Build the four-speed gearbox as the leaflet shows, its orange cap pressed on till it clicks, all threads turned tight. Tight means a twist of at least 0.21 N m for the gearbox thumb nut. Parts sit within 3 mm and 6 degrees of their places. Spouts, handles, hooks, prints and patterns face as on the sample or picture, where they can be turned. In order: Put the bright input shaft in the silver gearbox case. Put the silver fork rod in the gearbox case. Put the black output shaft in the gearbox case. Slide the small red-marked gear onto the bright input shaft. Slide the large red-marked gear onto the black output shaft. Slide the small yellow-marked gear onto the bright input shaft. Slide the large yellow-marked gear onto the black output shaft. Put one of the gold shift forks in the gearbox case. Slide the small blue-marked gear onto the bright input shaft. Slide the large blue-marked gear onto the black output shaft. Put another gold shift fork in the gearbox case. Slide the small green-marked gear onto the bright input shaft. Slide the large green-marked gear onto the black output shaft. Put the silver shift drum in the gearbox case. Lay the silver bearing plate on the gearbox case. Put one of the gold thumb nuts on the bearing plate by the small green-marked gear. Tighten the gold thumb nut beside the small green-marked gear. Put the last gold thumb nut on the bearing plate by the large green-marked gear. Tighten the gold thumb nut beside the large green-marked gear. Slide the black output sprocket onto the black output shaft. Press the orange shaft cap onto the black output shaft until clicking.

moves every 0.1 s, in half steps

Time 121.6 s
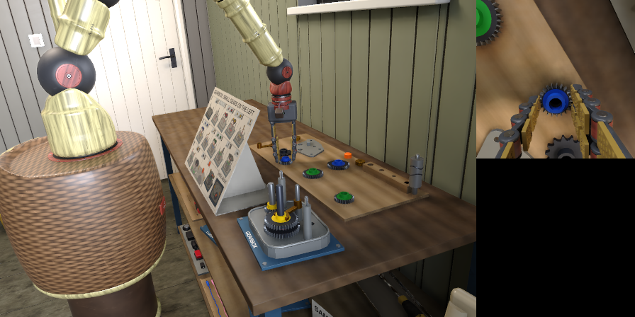C521 R531613543500600500402500519037e470462513

hold
hold
hold
hold
hold
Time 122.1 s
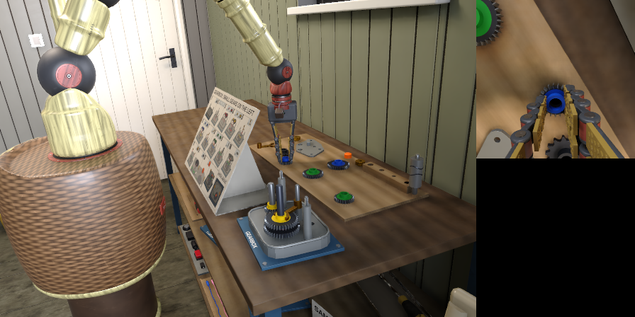C521 R531613543500600500402500519021e470462513

hold
hold
R498476500
R498454498
R500426490
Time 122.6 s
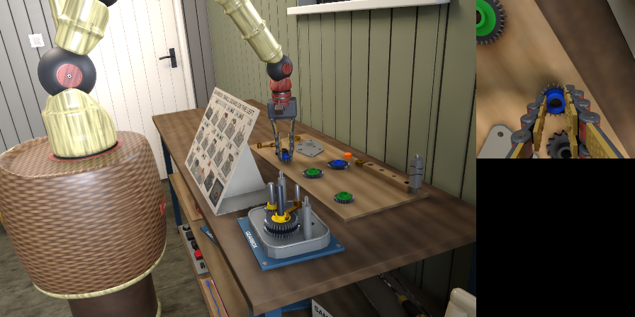C521 R531609543501600500402501519021e469459512

R499414476500502502500
R503420448
R506442420
R511462401500502500500
R513470397
